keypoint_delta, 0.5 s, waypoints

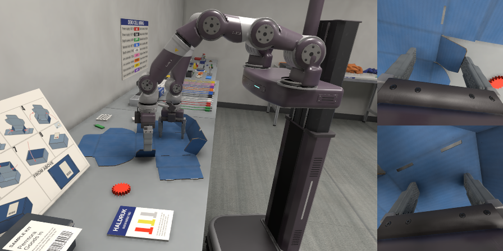R -48 463 1073, 0 100 0, 100 0 -4, 90. L -128 408 873, -1 100 3, 17 3 -98, 91. Base. Camera 478, 2 36 93, 100 -6 0

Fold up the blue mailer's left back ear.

R501509501494500499503500499 L489501568499501511499496502 B500500500
